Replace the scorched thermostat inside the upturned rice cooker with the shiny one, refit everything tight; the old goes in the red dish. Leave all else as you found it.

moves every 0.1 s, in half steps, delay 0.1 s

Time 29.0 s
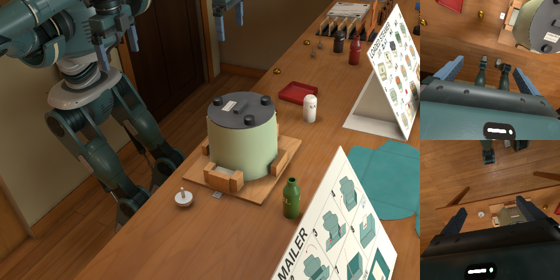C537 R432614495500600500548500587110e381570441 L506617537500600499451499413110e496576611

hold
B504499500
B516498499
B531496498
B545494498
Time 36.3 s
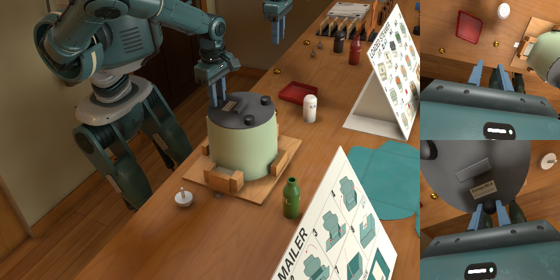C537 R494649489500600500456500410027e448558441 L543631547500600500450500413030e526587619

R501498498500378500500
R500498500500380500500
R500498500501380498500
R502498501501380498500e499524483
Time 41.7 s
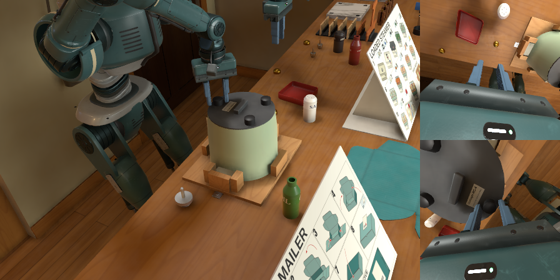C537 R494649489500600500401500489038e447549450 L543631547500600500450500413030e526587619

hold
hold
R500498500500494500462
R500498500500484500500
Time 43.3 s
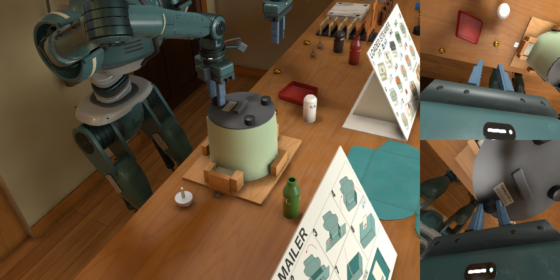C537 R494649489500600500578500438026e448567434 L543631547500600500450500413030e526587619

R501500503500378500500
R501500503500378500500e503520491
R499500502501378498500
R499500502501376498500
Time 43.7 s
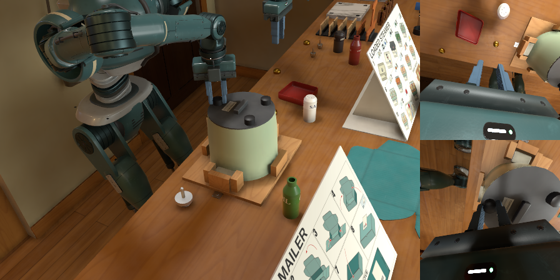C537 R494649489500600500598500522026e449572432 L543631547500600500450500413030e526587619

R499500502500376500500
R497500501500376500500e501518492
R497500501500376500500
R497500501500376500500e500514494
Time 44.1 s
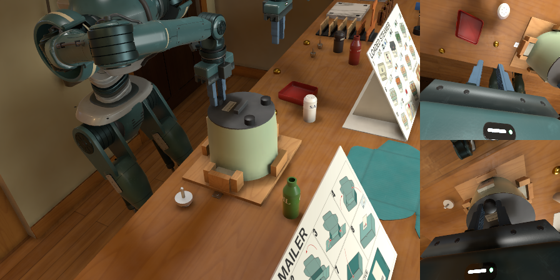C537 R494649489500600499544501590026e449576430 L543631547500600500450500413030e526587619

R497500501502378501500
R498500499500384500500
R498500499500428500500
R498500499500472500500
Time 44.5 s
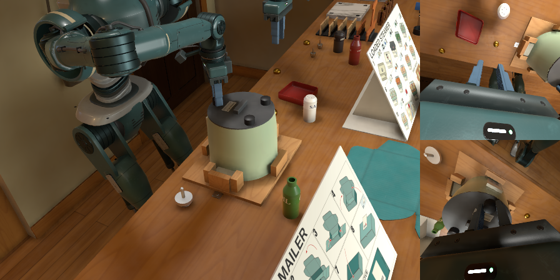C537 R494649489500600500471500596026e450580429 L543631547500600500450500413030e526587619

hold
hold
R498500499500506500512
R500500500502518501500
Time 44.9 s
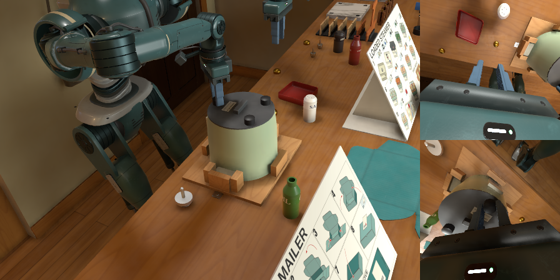C537 R494649489500600500469500595027e450580429 L543631547500600500450500413030e526587619

R500500500502556501500e499486504
R500500500500598500500
R500500500500618500500
R499500502500622500500e499482508
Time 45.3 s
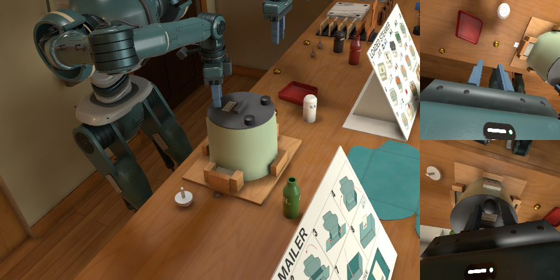C537 R494649489500600500528500596038e449577430 L543631547500600500450500413030e526587619

R500500500499622502500
R500500500500624500500
R500500500500624500500e497476508
R500500500502622501500
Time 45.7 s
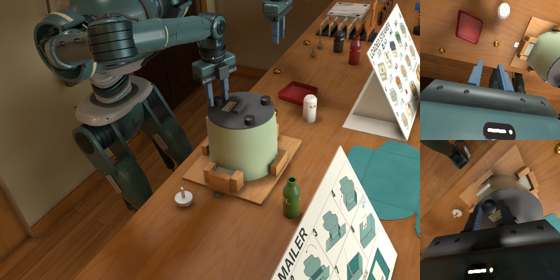C537 R494649489500600500592500538038e449573432 L543631547500600500450500413030e526587619

R500498500500622500500
R500500500500622500500e498476512
R500500500500622500500
R499500502500622500500
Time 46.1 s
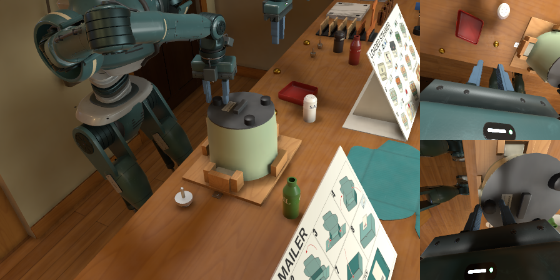C537 R494649489500600500593500462038e449569433 L543631547500600500450500413030e526587619

R500500500500622500500e497472514
R500500500500622500500
R500500500500622500500
R499500502500622500500e497470520
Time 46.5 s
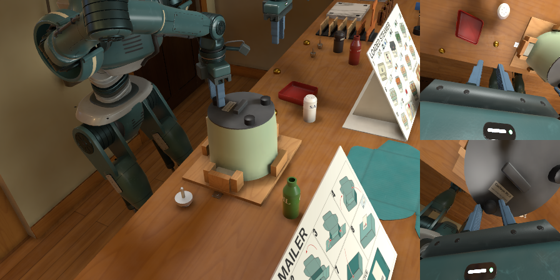C537 R494649489500600500518500402038e448563437 L543631547500600500450500413030e526587619

R500500500500622500500
R499500502500622500500e497464528
R500500500502622501500
R502500501502622501500
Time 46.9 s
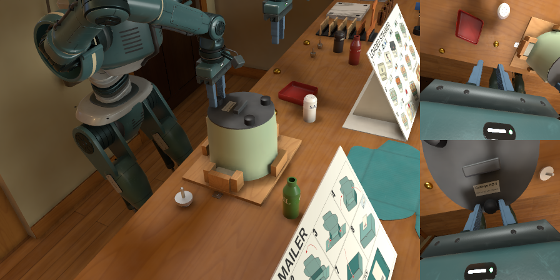C537 R494649489500600500435500424038e448555443 L543631547500600500450500413030e526587619

R502500501500624500500
R499498502499614502500
R499498502500572500500
R500500500500526500500
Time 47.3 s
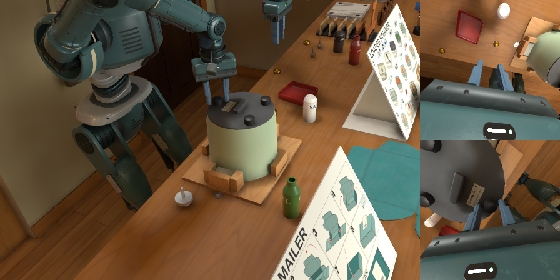C537 R494648489500600500401500489038e447550449 L543631547500600500450500413030e526587619

hold
hold
R500500500500496500462
R500500500500486500500
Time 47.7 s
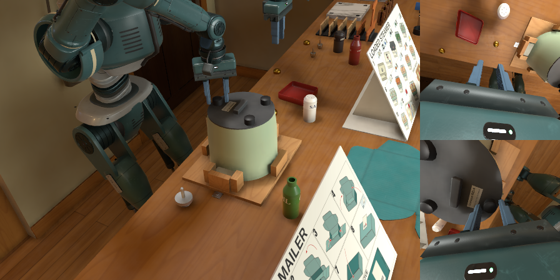C537 R494649489500600500400500490033e447550449 L543631547500600500450500413030e526587619

R501500498500446500500
R503500499500402500500e503524473
R503500499501382498500
R504500499501376498500
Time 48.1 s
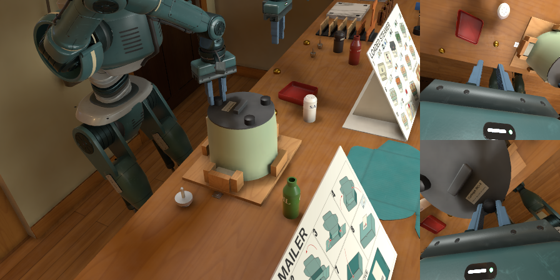C537 R493649489499600500422499437026e448554444 L543631547500600500450500413030e526587619

R504500499501376498500
R504500499501376498500
R504500499501374498500e502530475
R504500499501374498500
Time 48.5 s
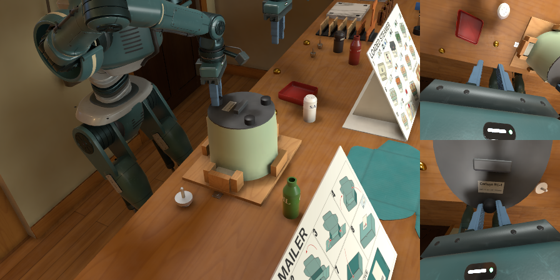C537 R493649489499600500500500400026e448561438 L543631547500600500450500413030e526587619

R504500499501376498500
R504500501501378498500
R504500501503376499500e501526485
R504500501503376499500
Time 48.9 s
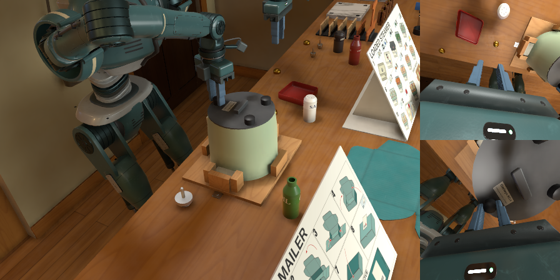C537 R494649489500600499578500437026e449567434 L543631547500600500450500413030e526587619

R501500503501376498500
R501500503500376500500
R501500503500374500500e503522491
R499500502502376501500
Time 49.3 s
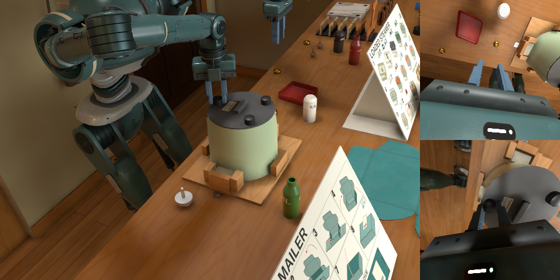C537 R494648489500600499598500522026e449572432 L543631547500600500450500413030e526587619

R499500502502378501500
R497500501500378500500e500516494
R497500501500374500500
R497500501500376500500
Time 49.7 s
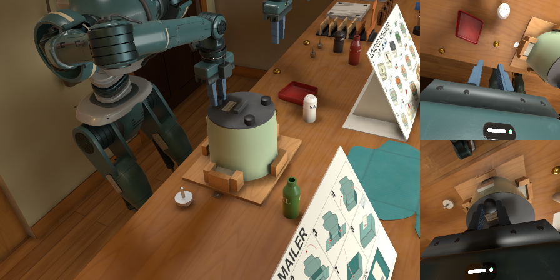C537 R494648489500600500544500590026e449576430 L543631547500600500450500413030e526587619

R498500499500378500500e500516494
R498500499500384500500
R498500499500426500500
R499500497500472500500
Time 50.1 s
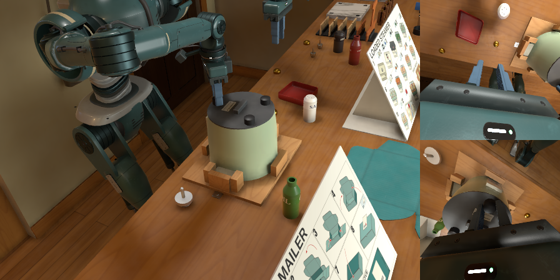C537 R494648489500600500471500596026e450580429 L543631547500600500450500413030e526587619

hold
R499500497500500500500
hold
R500500500
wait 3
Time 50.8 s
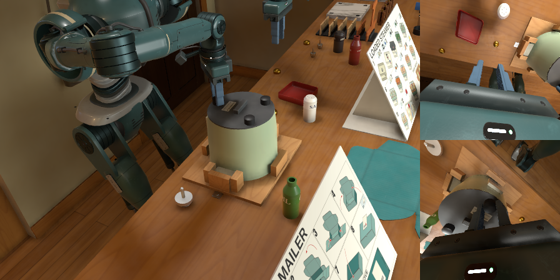C537 R494648489500600500469500595026e450580429 L543631547500600500450500413030e526587619

R499500497500504500512
R499500497500516500500
R500500500500554500500
R499500502500592500500
R500500500500612500500e500484506
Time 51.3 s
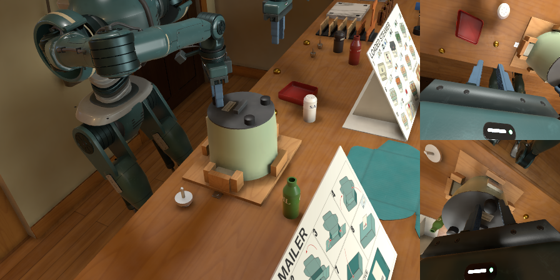C537 R494648489500600500495500600038e449579430 L543631547500600500450500413030e526587619

R500500500502616501500
R500500500502616501500e498480506
R500500500500618500500
R502500501500618500500
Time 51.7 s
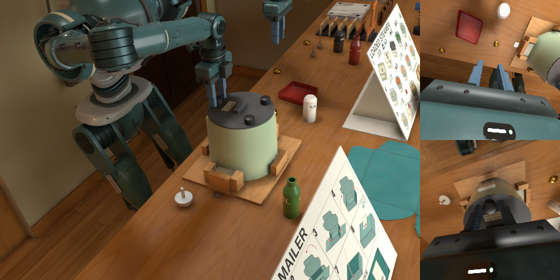C537 R494648489500600500571500571038e449575431 L543631547500600500450500413030e526587619

R500500500500616500500e497480508
R500500500502618501500
R499498502500618500500
R499500502500616500500e500476513
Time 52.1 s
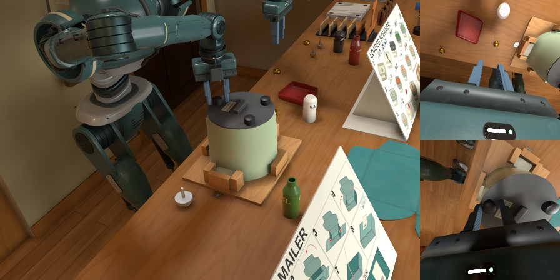C537 R494648489500600500600500493038e449571432 L543631547500600500450500413030e526587619

R500500500500616500500
R500500500502616501500
R500500500502616501500e497474514
R500500500500618500500
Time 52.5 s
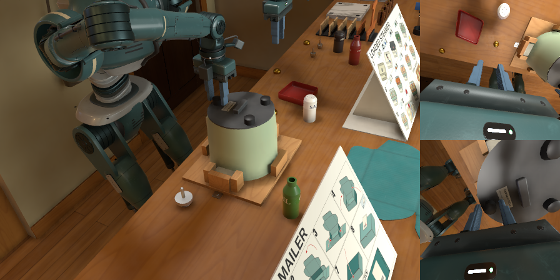C537 R494648489500600500561500421038e448566435 L543631547500600500450500413030e526587619

R500500500499616502500
R500500500499616502500
R500500500500616500500e497468522
R499498502500616500500
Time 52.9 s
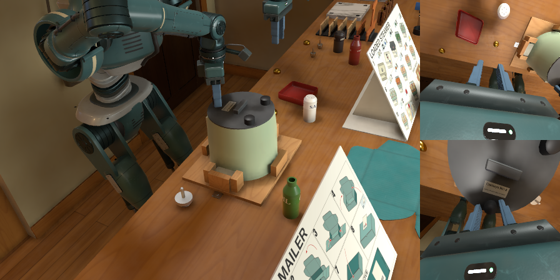C537 R494648489499600500481500402038e448560439 L543631547500600500450500413030e526587619

R499498502500616500500
R500500500500616500500
R500502500500608500500
R500500500500570500500
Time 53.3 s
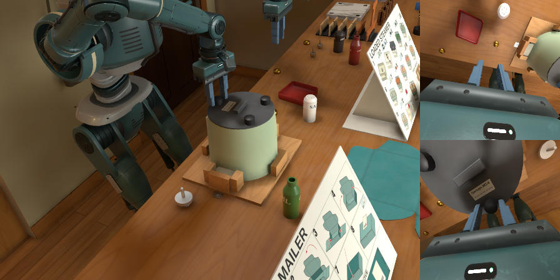C537 R494648489500600500420500440038e448555443 L543631547500600500450500413030e526587619

R500500500500526500500
hold
hold
R500500500500496500462
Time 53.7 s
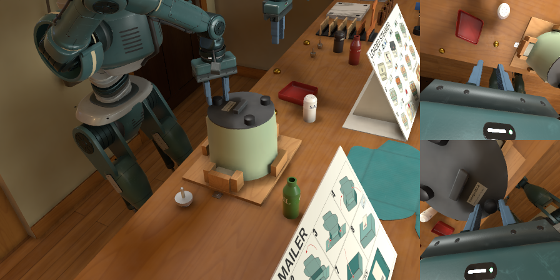C537 R494648489500600500405500469038e447553445 L543631547500600500450500413030e526587619

R500500500500484500500
R500500500500446500500e501512490
R504498501500408500500
R504498499500388500500
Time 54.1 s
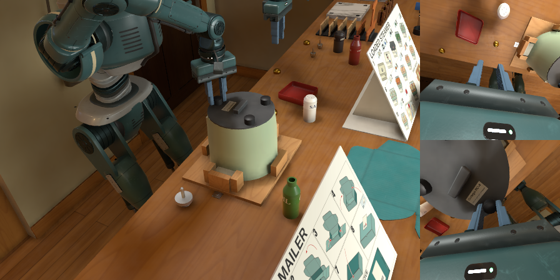C537 R494649489500600500416500445026e448555443 L543631547500600500450500413030e526587619

R503498499500382500500
R503498499501382498500
R503498499501382498500e503528480
R503498499501382498500
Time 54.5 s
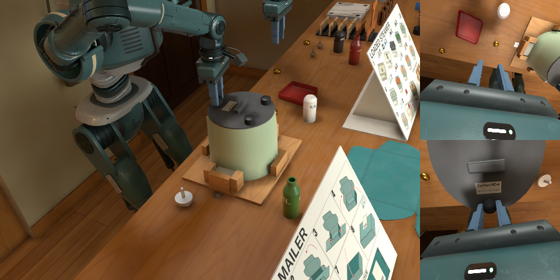C537 R494648489500600500475500403026e448561439 L543631547500600500450500413030e526587619

R503498499501382498500
R503498499501384498500
R502498501501384498500e502524488
R502498501501384498500
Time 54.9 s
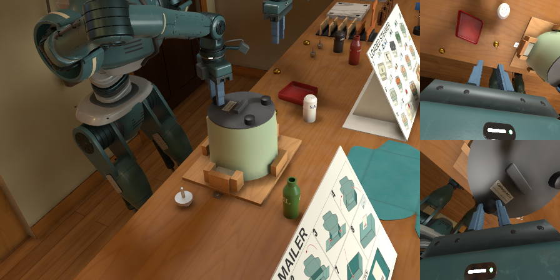C537 R494648489500600500565500424026e449568434 L543631547500600500450500413030e526587619

R502498501500384500500
R502498501500384500500e501520490
R502498501501384498500
R500498500501382498500
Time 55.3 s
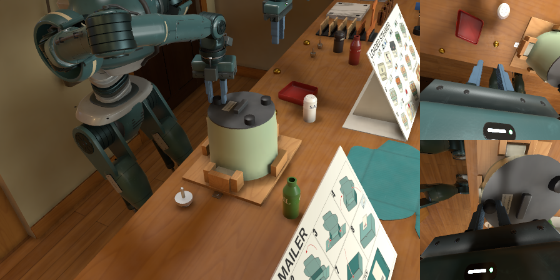C537 R494648489500600500600500498026e449573432 L543631547500600500450500413030e526587619

R500498500500384500500e500514494
R500498500500382500500
R500498500500382500500
R498500499500384500500
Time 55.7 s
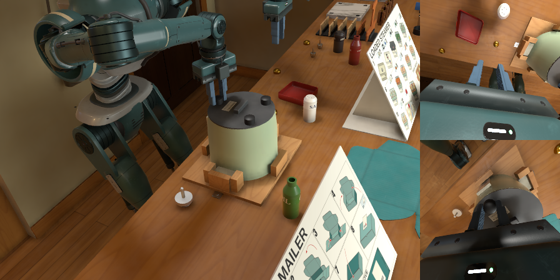C537 R494648489500600500567500574026e449577430 L543631547500600500450500413030e526587619

R500500500500382500500e500514494
R500498500500382500500
R500498500500392500500
R498498499500432500500
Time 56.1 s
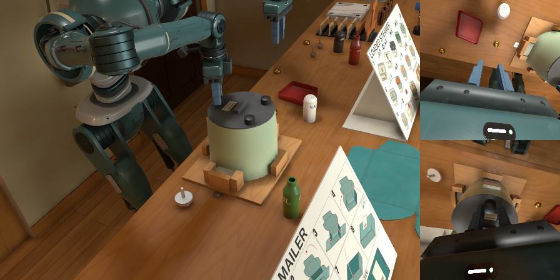C537 R494648489500600500490500599026e450580429 L543631547500600500450500413030e526587619

R499500497500472500500
hold
hold
R499482496499510502500
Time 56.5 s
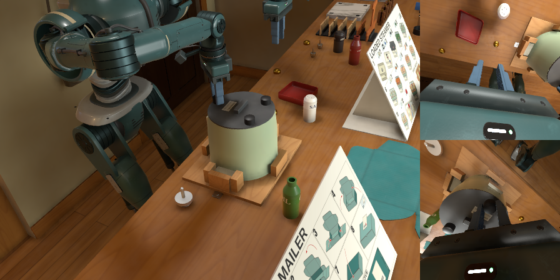C537 R494648489500600501468500595026e449581429 L543631547500600500450500413030e526587619

R497464484499524502500
R495456452498556499500e461468479
R489464418500588500500e437472462
R487478392500610500500e421484453
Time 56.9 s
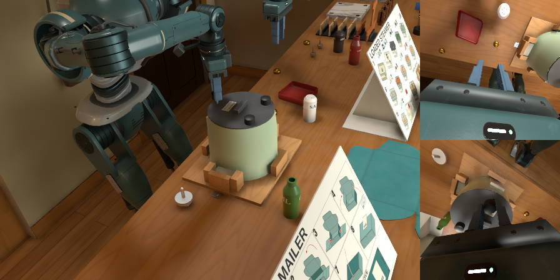C537 R493641482500600500496500600026e442576425 L543631547500600500450500413030e526587619

R487494382500618500500e420498454
R487512382499620502500e427506461
R487528382499622502500e433512467
R488548391500620500500e444520473
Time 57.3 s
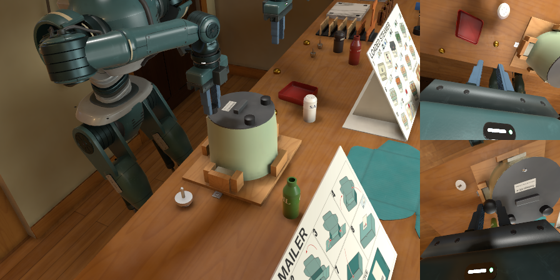C537 R490641458499600500573500568026e426577416 L543631547500600500450500413030e526587619

R490562398500620500500
R490580410499620502500
R492592423499620502500
R493604439498622499500e492534491
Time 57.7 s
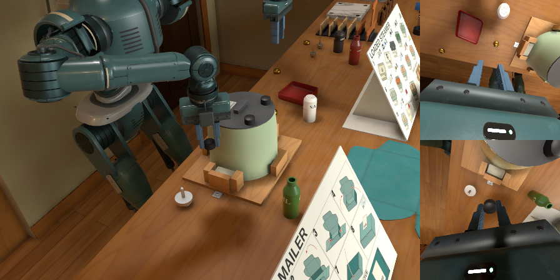C537 R488655437499600501599501488026e419584412 L543631547500600500450500413030e526587619

R495610452498622499500
R497614465498620499500
R497616476500616500500
R498604487500600500500
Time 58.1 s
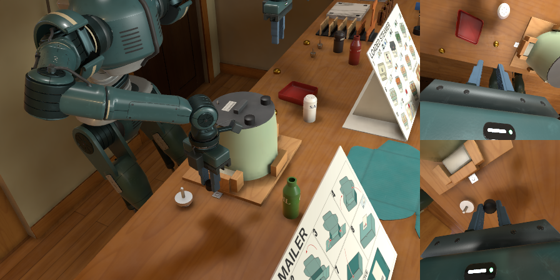C537 R487676429499600500562501422026e420590411 L543631547500600500450500413030e526587619

R499586496500578500500
R502558501498546499500
R500534500
R500512500
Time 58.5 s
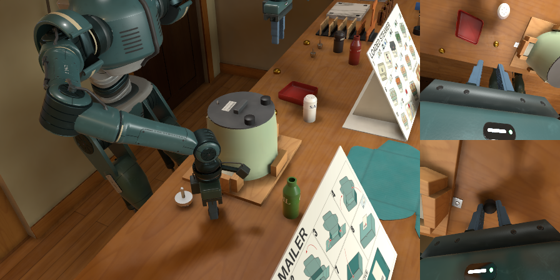C537 R487695427499600500509500400026e425600412 L543631547500600500450500413030e526587619

R500504500
hold
hold
R500500500
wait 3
R500500500500500500512
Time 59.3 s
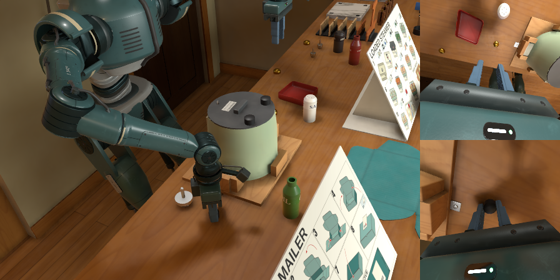C537 R487696427499600500509500400026e425600412 L543631547500600500450500413030e526587619

hold
hold
hold
R502488501500504500500
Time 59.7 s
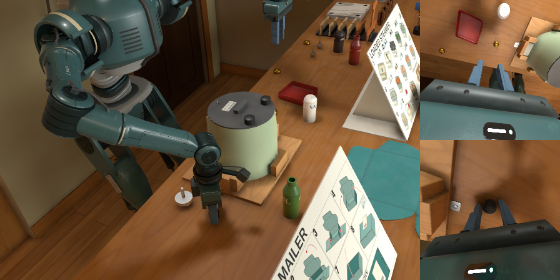C537 R487696427499600500509500400038e425600412 L543631547500600500450500413030e526587619

R501458503501516498500
R504426508501538498500
R511400516500570500500
R522386528501596503500e503446505
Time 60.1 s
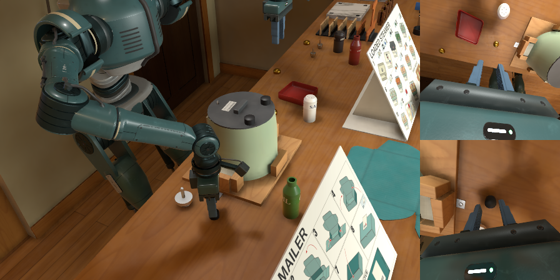C537 R487685428500600500489500401038e422594412 L543631547500600500450500413030e526587619

R533382540501608503500e517442512
R538390551502610501500e528444518
R542398556500610500500
R548400565499612502500
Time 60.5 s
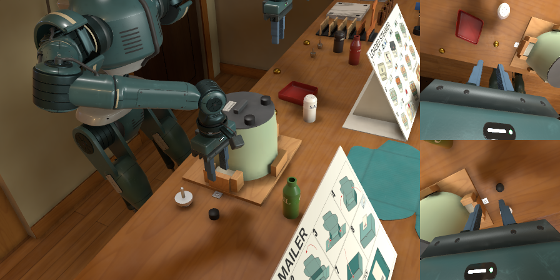C537 R494661437500600500423500437038e427582415 L543631547500600500450500413030e526587619

R553408570501612503500
R557418576502610501500
R560432579500606500500e565450558
R558456574500596500500e562458561
